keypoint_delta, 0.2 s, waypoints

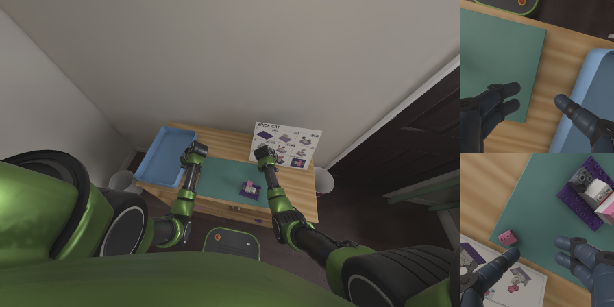R 225 883 427, -3 100 -2, -89 -3 -45, 41, tips 0 -30 145, 12 28 146, -12 29 146. L -223 839 399, 0 100 1, -100 0 5, 42, tips 0 30 145, 12 -29 146, -12 -28 146. Base. Camera 1016, 0 85 52, 100 0 0

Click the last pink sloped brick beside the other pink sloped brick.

R551566540490499523518503487t500500500i500500500m500499500 L500500500495500500504500499t500500500i500501500m500500500 B501500500
